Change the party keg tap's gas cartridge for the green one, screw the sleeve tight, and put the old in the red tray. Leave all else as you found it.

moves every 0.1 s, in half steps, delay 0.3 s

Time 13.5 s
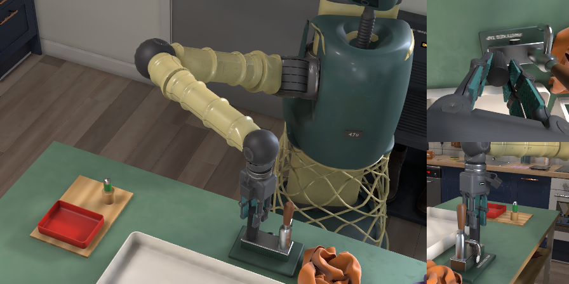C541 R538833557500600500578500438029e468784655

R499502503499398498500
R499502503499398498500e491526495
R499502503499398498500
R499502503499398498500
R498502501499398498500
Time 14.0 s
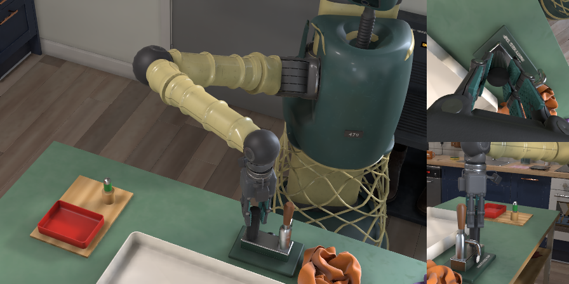C541 R538833557500600500596500529029e467788653

R498502501499398498500
R498502501499398498500e492524497
R498502501499398498500
R496502502499400498500
R498502501499400498500
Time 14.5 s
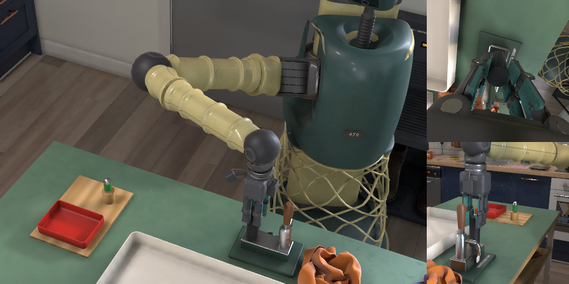C541 R538833557500600500531501595029e466793652

R498502501499398498500
R498502501499398498500
R498502501499398498500e494522496
R498502501499398498500
R498502501499398498500
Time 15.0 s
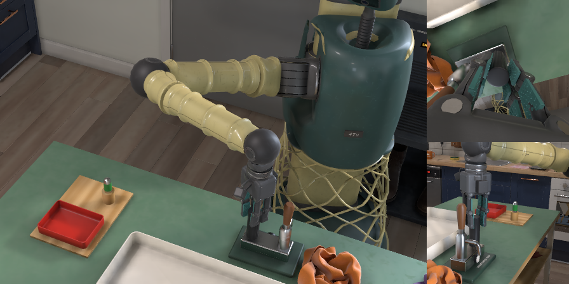C541 R538833557500600499440500580029e465797651

R498502501499398498500
R498502501499402498500
R500502500499418498500e496518497
R500502500499436498500
R500504500499464498500
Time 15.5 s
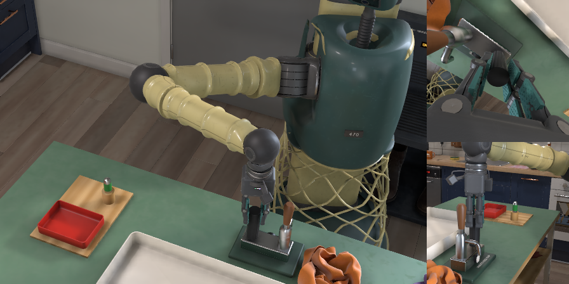C541 R538833558500600499400500496029e464800650

hold
hold
R500504500500498500519
hold
R500502500499500498500
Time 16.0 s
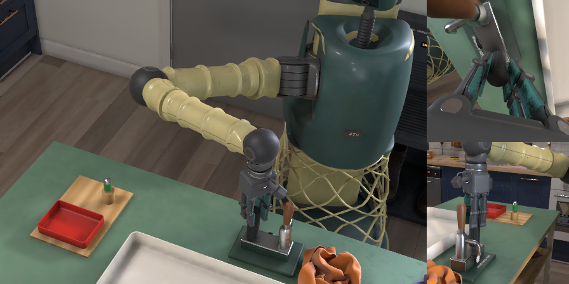C541 R538832557500600499413500451029e464803649

R500498500
R501498502500504500500
R503498501500528500500
R502498499500554500500
R502498499502578499500
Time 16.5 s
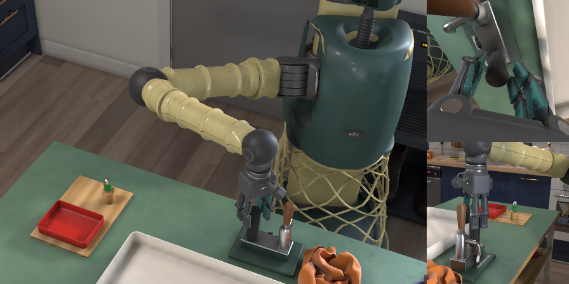C541 R537833557500600499413500450048e464803649

R503500501502594499500
R501500502500600500500e500492504
R501498502500602500500
R500500500500600500500
R502500499500600500500
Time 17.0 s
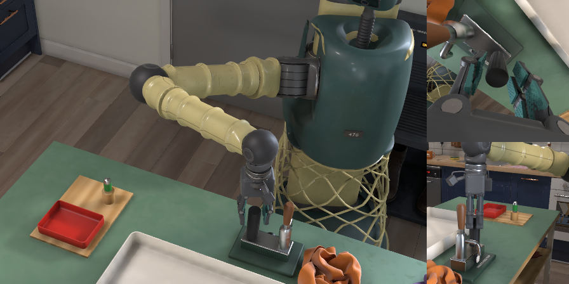C541 R538833557501600500400501505048e464800650

R503498501502602499500
R500498500502602499500e503490501
R500498500500602500500
R501500502500602500500
R503498501500600500500
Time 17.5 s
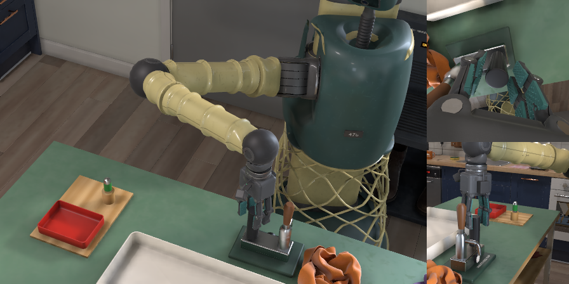C541 R538833558500600499449501586048e465796651

R502498499502600499500e504488503
R500498500502602499500
R500500500500602500500
R503498501500602500500
R503498501500602500500e504488503
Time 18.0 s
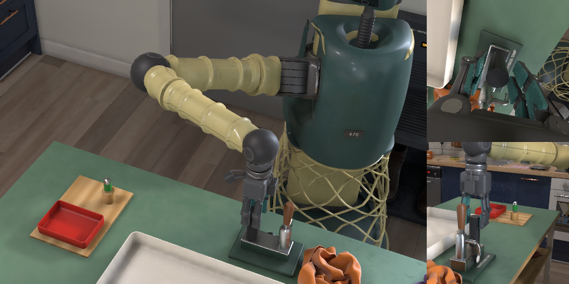C541 R538833557501600499542500591048e465793652

R500498500500600500500
R500500500502600499500
R503498501502602499500
R503498501501602502500
R501498502501600502500e506484504
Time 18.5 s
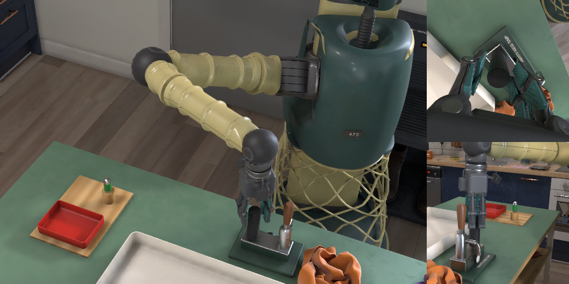C541 R537833557501600499599500516048e466789654

R500498500500600500500
R500500500500598500500
R503498501500580500500
R503498501500558500460
R502498499500532500460
